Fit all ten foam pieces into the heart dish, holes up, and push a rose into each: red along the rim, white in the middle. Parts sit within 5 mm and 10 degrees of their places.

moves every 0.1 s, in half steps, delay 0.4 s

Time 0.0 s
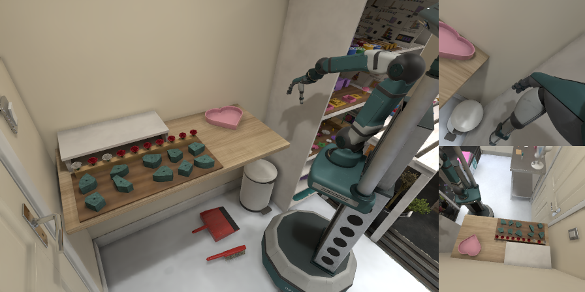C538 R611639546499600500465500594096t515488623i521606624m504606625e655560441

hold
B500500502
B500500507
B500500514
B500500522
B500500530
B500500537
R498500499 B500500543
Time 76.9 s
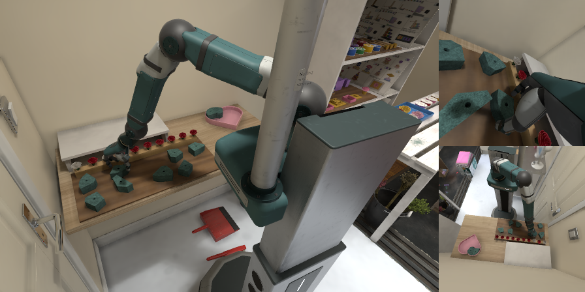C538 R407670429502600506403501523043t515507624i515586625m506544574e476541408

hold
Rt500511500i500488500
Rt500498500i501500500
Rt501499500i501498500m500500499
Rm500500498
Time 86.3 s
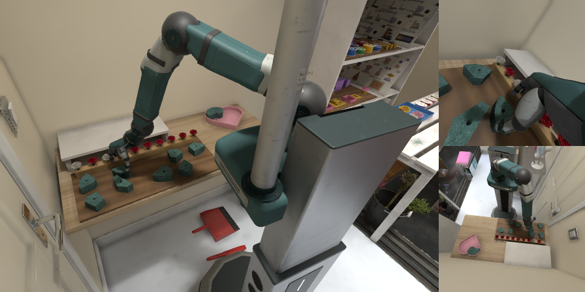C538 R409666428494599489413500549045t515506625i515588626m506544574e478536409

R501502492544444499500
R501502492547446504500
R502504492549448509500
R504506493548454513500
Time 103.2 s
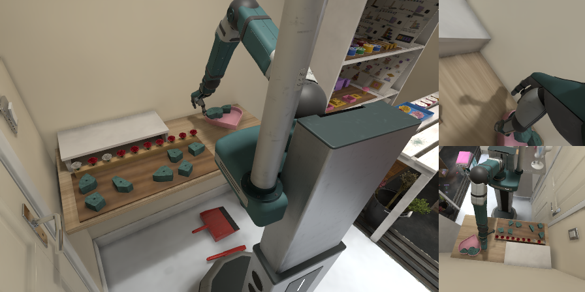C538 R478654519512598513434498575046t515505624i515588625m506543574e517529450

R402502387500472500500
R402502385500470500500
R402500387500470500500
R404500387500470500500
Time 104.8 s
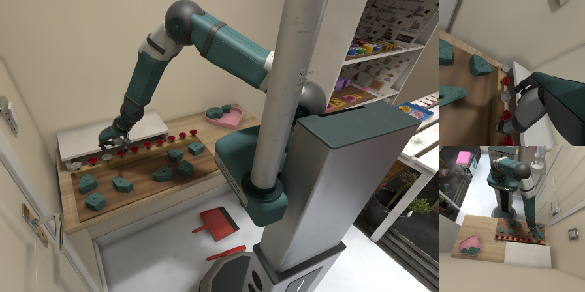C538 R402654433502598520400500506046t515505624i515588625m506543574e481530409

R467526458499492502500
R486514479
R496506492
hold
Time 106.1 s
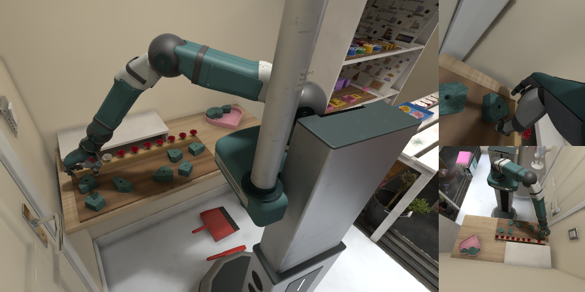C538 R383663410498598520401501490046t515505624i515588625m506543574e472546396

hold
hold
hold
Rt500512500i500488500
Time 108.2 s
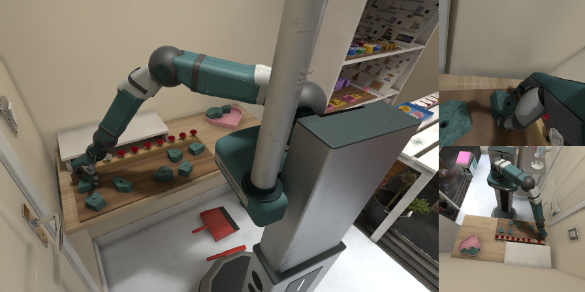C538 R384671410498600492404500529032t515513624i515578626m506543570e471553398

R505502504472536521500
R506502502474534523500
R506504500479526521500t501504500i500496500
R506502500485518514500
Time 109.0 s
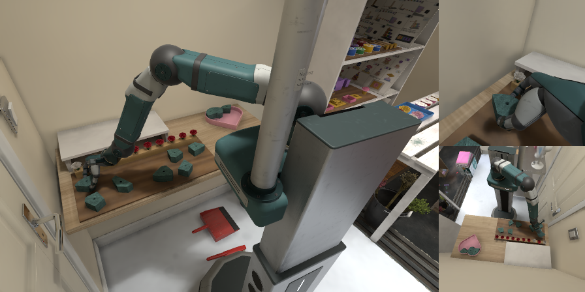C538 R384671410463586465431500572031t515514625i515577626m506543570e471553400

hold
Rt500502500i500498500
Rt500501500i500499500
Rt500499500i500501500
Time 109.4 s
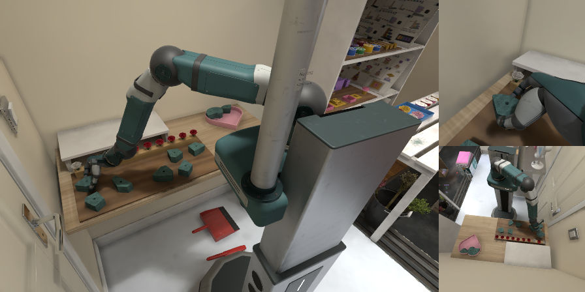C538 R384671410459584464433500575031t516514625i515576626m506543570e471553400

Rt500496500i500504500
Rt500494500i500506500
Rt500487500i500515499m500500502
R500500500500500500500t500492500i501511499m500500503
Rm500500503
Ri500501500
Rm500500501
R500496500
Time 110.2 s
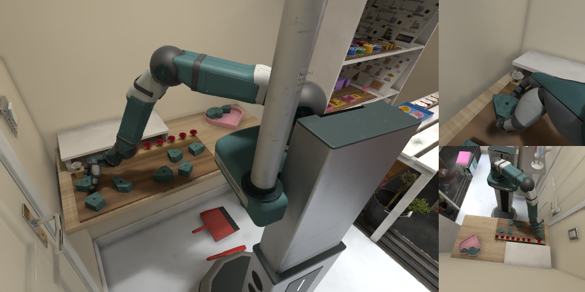C538 R384671410459584464433500575045t515505625i515587626m506543571e471553400

R500482500
R500468500503498499500
R499468497509490492500
R495478496518480483500
R492488493526468477500
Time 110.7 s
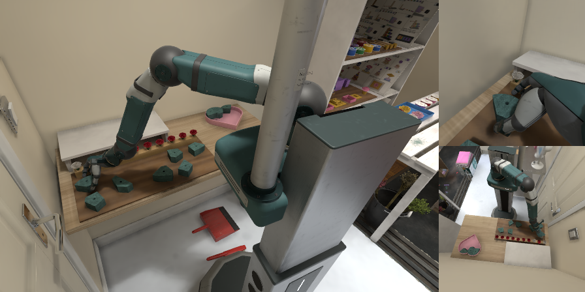C538 R384671410459584464433500575049t515503625i515591625m506543574e471552400

R490494493531458474500
R490498491535452476500
R492498491538448479500
R495498490536448484500
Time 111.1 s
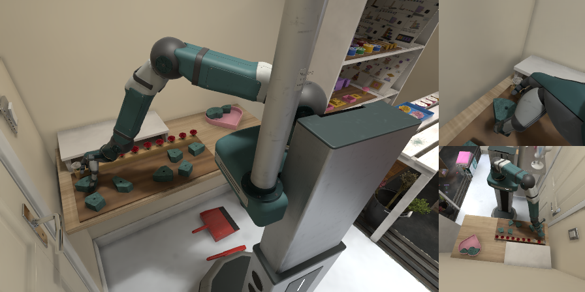C538 R384666410467588466428500570049t515503625i515591625m506543574e472548400

R495498490533452488500
R496506492526464491500
R497516495516474495500
R499524496509488499500
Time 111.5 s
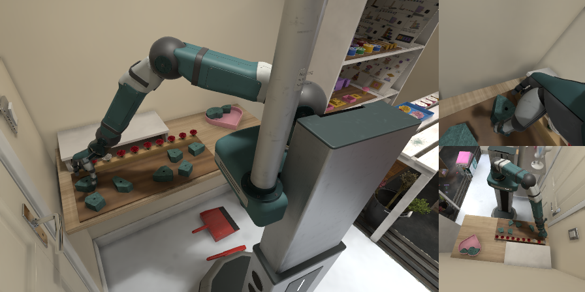C538 R383666409494599486408499538049t515503625i515591625m506543574e472548398

R501526498
R500516500
R502508501500500500500
hold
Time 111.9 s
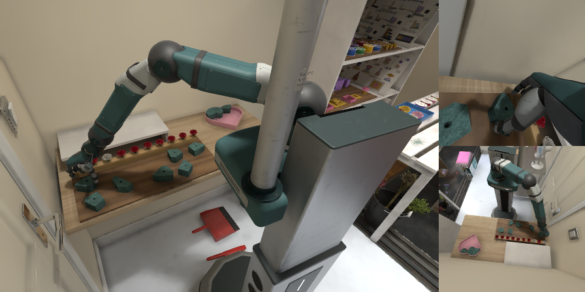C538 R383667408501600500401501516049t515503625i515591625m506543574e471550397

hold
hold
Rt499510500i500489500
hold
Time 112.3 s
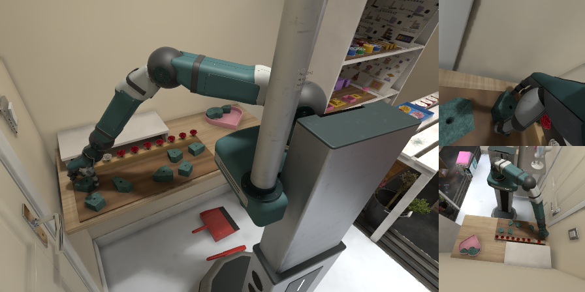C538 R383671408501600502401500515049t515503625i515591625m506543574e471553397

Rt500510500i500489500
Rt500509500i500495500
Rt501499500i501497500
Rm500500498
R500500500497504501500
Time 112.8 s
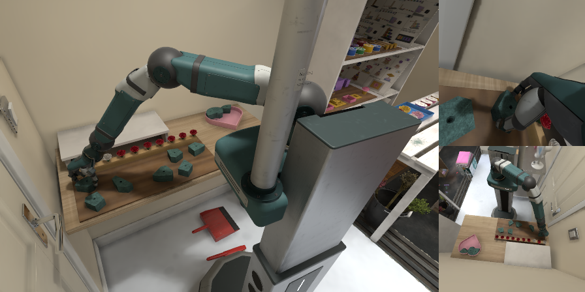C538 R383671408501600502401500514037t515511625i515581626m506543574e470553397

R499502502493510502500t500502500m500500497
R501502504487518502500
R501502504480528504500
R501502504477534507500i500498500
R500502506476536509500
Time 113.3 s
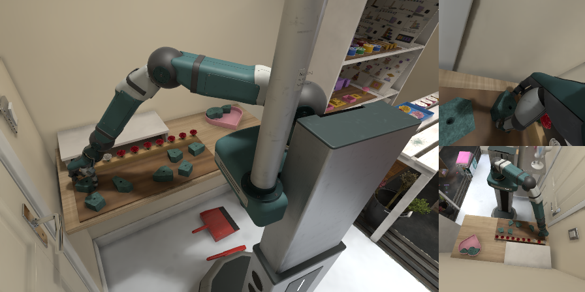C538 R383671408500600501401500516037t516509625i516579626m506543572e471553397

R503500505478530510500
R501500504485522508500
R501500503491512503500
R499500502496506501500t500503500
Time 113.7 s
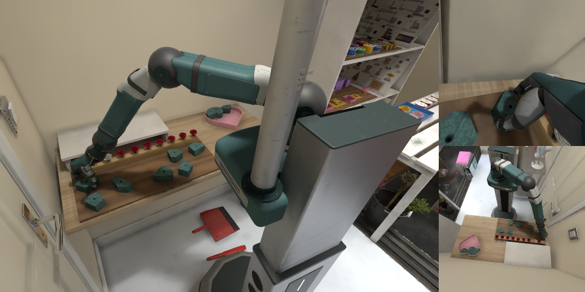C538 R382671408495599487407500536036t515510625i516579626m506543571e471554398

hold
Ri500498500
hold
hold
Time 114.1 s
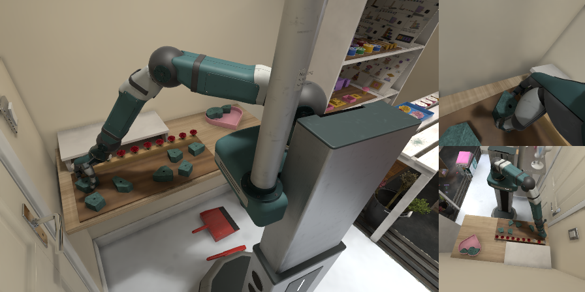C538 R382671409489597478413501549036t515510625i516579626m506543571e471553398

R502500501497506503500
R502500501494510505500
R502494501500500500500
R499484497510486495500
R497470497515478492500
R499456497514480494500
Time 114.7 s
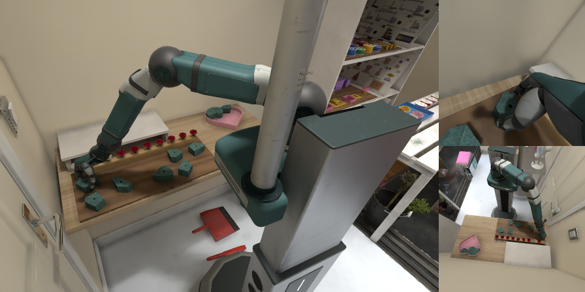C538 R382671409487596477414500551035t515511625i515579626m506543571e471553398

R501436498509488497500
R506426502
R522426522501504498500
R544438547499510497500
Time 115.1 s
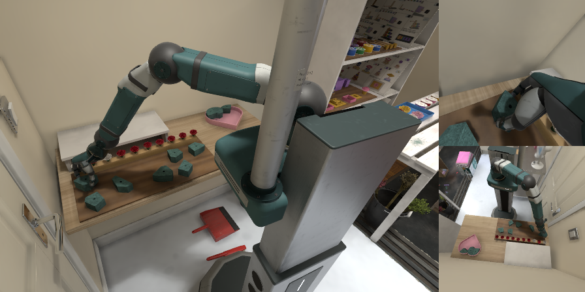C538 R382667409492598482410500543035t515511625i515579626m506543571e471551398

R571462575500516500500i500497499
R588486593500520500500
R597500602501522498500t500503500
R599502605501522498500i500498500
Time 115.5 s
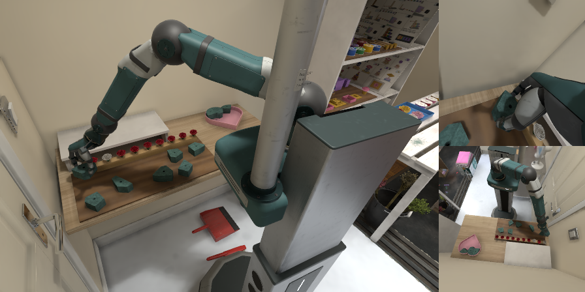C538 R385653411493599485409500541035t515511625i515579626m506543571e474539398

R598500607501524498500
R598500607500526500500t500503499
R600500607500526500500
R600500607501526498500
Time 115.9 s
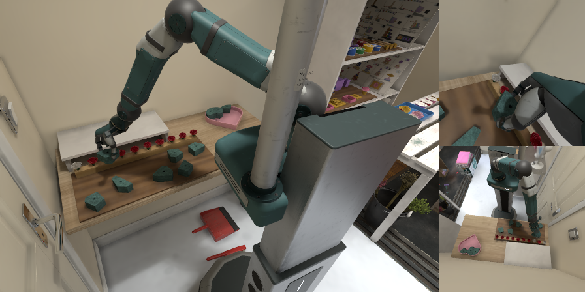C538 R403650430491599486416500554034t515511625i515578625m506543571e481528406

R600500607501526498500
R600500607500528500500
R602500608500528500500
R601502606501528498500
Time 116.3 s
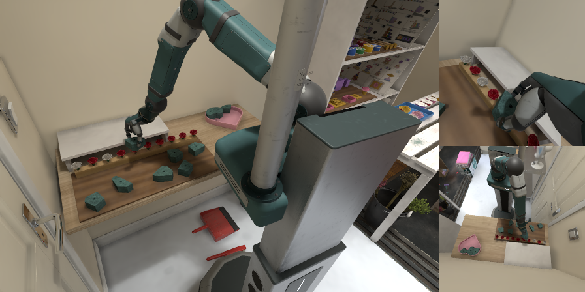C538 R425650453488598488428500570034t515512624i515578625m506543571e491522420

R601502606501528498500
R600500607500528500500
R602498608500528500500
R602500608500528500500
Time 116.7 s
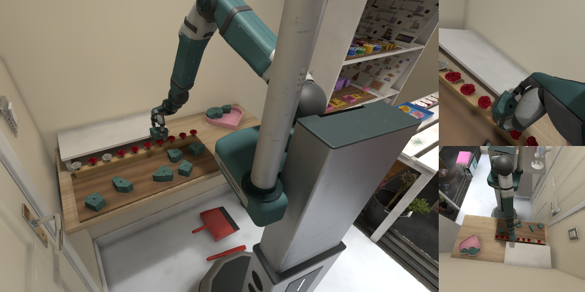C538 R445650474486598490443500582033t515512624i515578625m506543571e501520431

R603500606500528500500
R603500604500526500500
R603500604501526498500
R603500606503526499500
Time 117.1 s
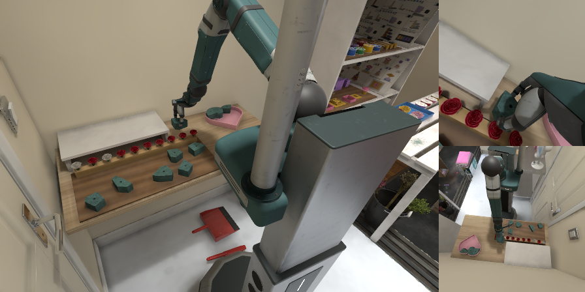C538 R463650492484598493459500591033t515512624i515578625m506543571e509520438

R603500606502526501500
R603500604500524500500
R603498606501522498500
R603500604501522498500
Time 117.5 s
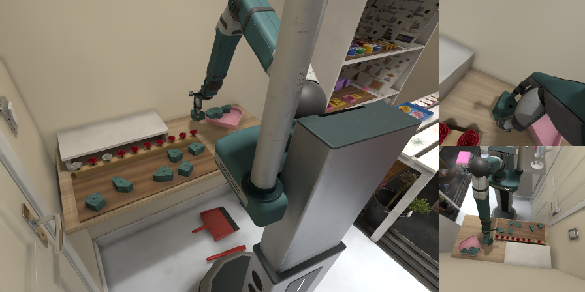C538 R483650513483599495477501597033t515512624i515578625m506543571e520522447

R601498604502522501500t499503500i500497500
R600500601502520501500
R599504599503518499500
R592512592502516501500
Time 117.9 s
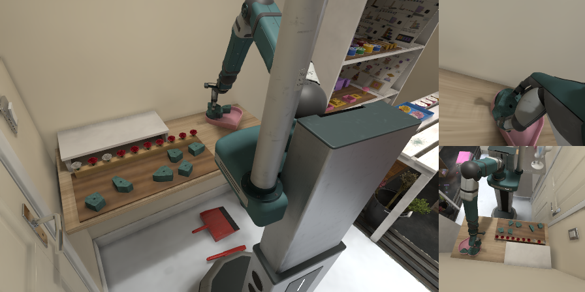C538 R503650534483599498494501600033t515513624i515578625m506543571e531527455

R579528580502514501500
R563542564500510500500
R543546543500506500500
R526540525502504501500
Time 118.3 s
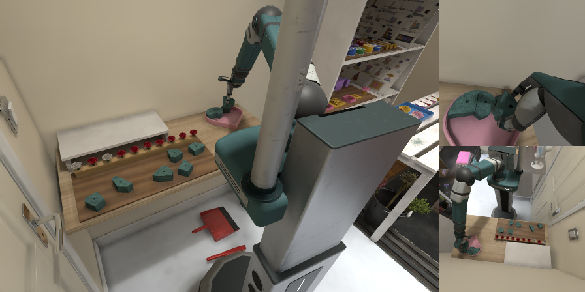C538 R523650555483599501508500600032t514513624i515577625m506543571e541536461

R512524510
hold
R500500500
hold
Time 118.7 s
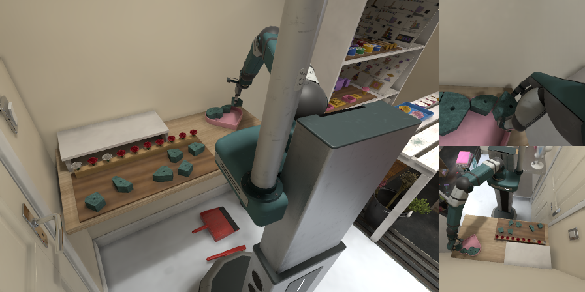C538 R534658566483599501515501599032t514513624i515577625m506543571e547552466

hold
R498504499502500501500
R497508497t501503500i500497500
R497516497502500501500
R498520499
R497518501
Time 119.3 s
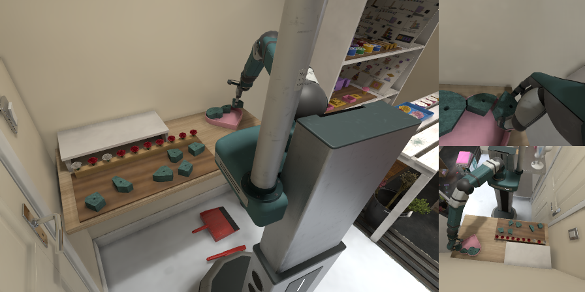C538 R535660567483599503515500599032t514513624i515577625m506543571e548555467

R496510505
R497510503
R497512501
R500516500
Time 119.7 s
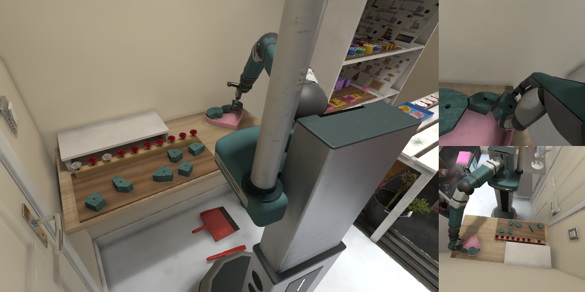C538 R534663567483598504515499599032t515513624i515577625m506543571e548557467

R500522500
R501526498
R500522500
R500514500
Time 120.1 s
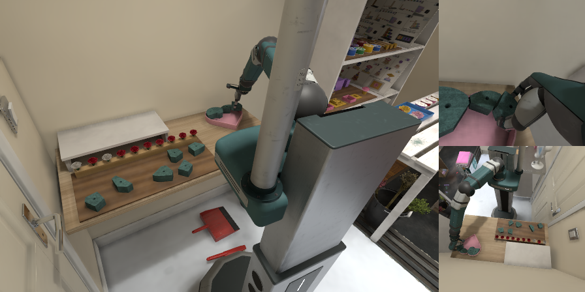C538 R534666567483598504515499599032t515513624i515577625m506543571e547561467

hold
hold
hold
Rt500501500i500499500
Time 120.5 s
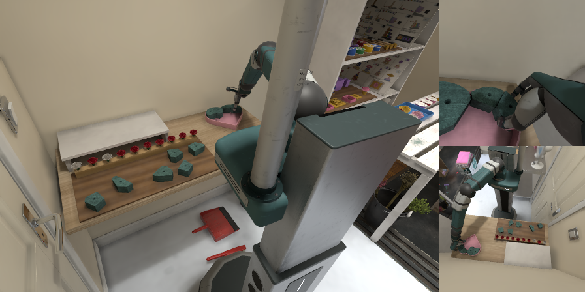C538 R534670567483598504515499599031t515514624i515576625m506543571e547564467

Rt500499500i500501500
Rt500496500i500504500
Rt500494500i500506500
Rt500490500i500514500m500500502
R500498500t500494500i500510500m500500503
hold
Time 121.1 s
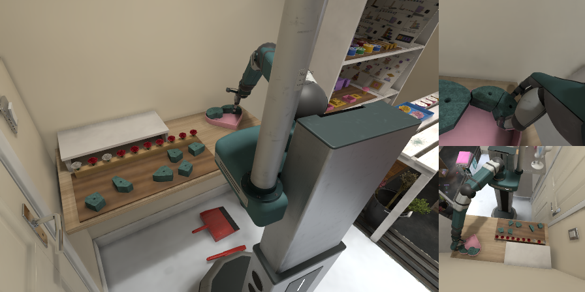C538 R534671567483598504515499599032t515513624i515577625m506543571e547565467

hold
Rm500500501
R500498500
R500486500
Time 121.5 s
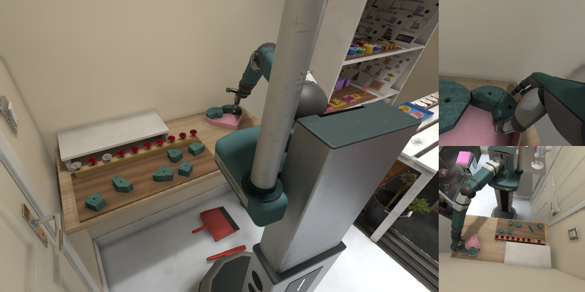C538 R534671567483598504515499599047t515504624i515589626m506543573e547565467

R500472500i500499500
R500458500
R499450497
R490438486500498500500
R475436467500496500500
R450454434499492502500
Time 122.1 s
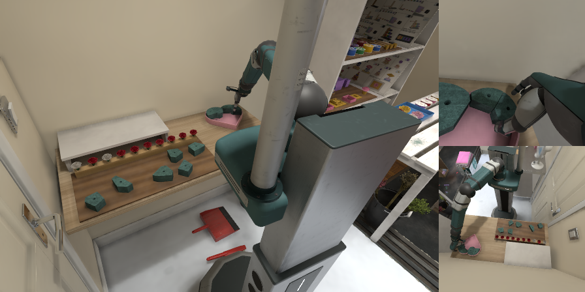C538 R534667567483598504515499599047t515504624i515589626m506543574e547560467

R428480404499490502500
R416496387499488504500
R413500384499488504500
R411502384499486504500
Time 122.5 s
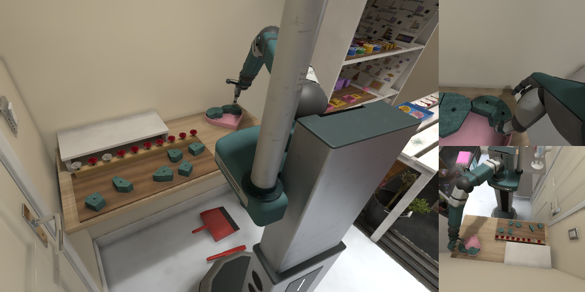C538 R532656564483598504514498599047t515504624i515589626m506543574e546549466

R411502385497484503500
R409502385497484503500
R409502383497482503500
R409502383499480504500
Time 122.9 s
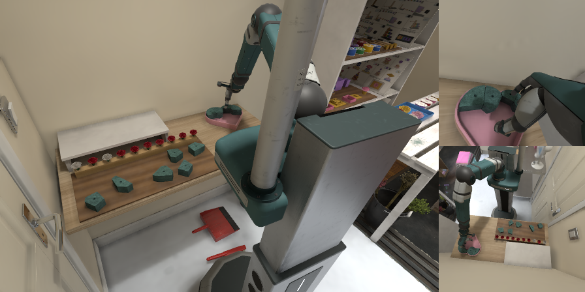C538 R516653543480598503506498600047t515504624i515589626m506543574e539534460

R409502385499480504500
R407502384499478504500
R407502382497478503500
R407502382497476503500
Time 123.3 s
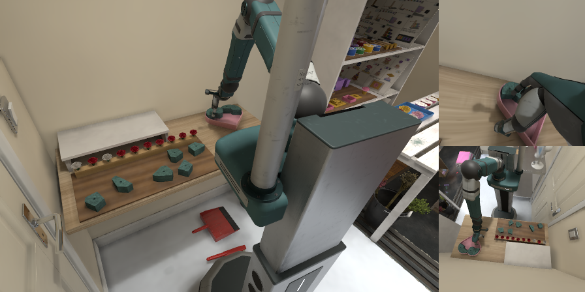C538 R499654520478597500495499600047t515504624i515589626m506543574e529525453

R409502383497476503500
R407502382497474503500
R407500382499474504500
R407500382498472506500
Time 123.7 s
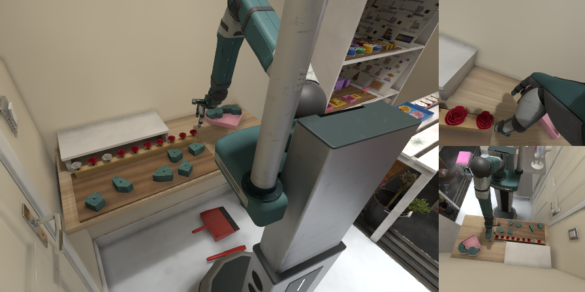C538 R481654497476597496480499598047t515504624i515589626m506543574e518521445

R408500380496472505500
R409502383497472503500
R408500380497472503500
R410500381497472503500
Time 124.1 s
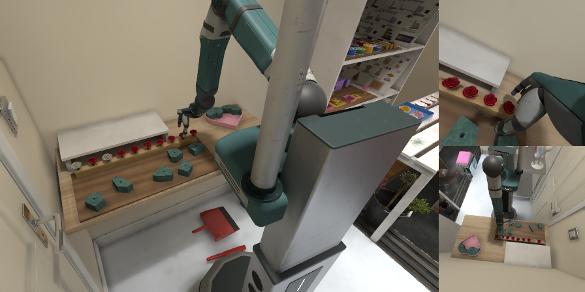C538 R461654471475596490460499592047t515504624i515589626m506543574e503519433

R408500380497472503500
R408500380497474503500
R410502381497474503500
R410500381497476503500
